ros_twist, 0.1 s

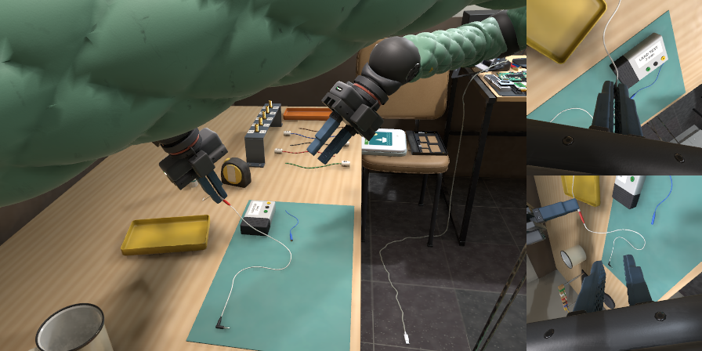R 452 267 982, 11 71 -70, -9 -69 -72, 23. L 545 441 908, -1 -38 -92, 6 -92 38, 4. Camera -115 691 1314, 78 -42 -47, -50 -86 -6

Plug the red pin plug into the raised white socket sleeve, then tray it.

right_twist: {linear: {x: 0.006, y: 0.003, z: 0.003}, angular: {x: 0.00, y: 0.00, z: 0.00}}
right_gripper: {position: 0.023}
left_twist: {linear: {x: 0.132, y: 0.164, z: -0.031}, angular: {x: 0.49, y: 0.08, z: 0.43}}
left_gripper: {position: 0.000}
